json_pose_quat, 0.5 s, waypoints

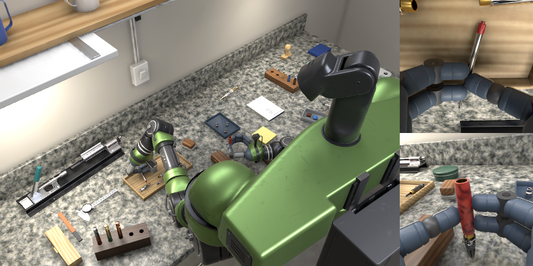R 614 -215 61, 89 46 -5, 46 -89 0, 9, tips 0 -13 129, 12 13 130, -12 13 131. L 711 124 17, 23 1 -97, -3 100 0, 0, tips 0 8 128, 12 -6 130, -12 -6 128. Base. Camera -263 502 1206, 60 -40 -70, -56 -83 -1
{"right": {"position": [0.614, -0.215, 0.061], "rotation": [0.163, -0.705, -0.169, -0.669], "gripper": 0.009, "thumb": [0.000, -0.013, 0.129], "index": [0.012, 0.013, 0.130], "middle": [-0.012, 0.013, 0.131]}, "left": {"position": [0.711, 0.124, 0.017], "rotation": [0.115, -0.017, 0.993, 0.001], "gripper": 0.000, "thumb": [0.000, 0.008, 0.128], "index": [0.012, -0.006, 0.130], "middle": [-0.012, -0.006, 0.128]}, "base": [0.000, 0.000, 0.000]}

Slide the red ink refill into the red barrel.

{"right": {"position": [0.614, -0.215, 0.060], "gripper": 0.000, "thumb": [0.000, -0.008, 0.126], "index": [0.012, 0.009, 0.129], "middle": [-0.012, 0.009, 0.129]}, "left": {"position": [0.711, 0.124, 0.014], "rotation": [0.114, -0.016, 0.993, 0.001], "gripper": 0.009, "thumb": [0.000, 0.014, 0.128], "index": [0.012, -0.012, 0.130], "middle": [-0.012, -0.013, 0.129]}, "base": [0.000, -0.001, 0.000]}
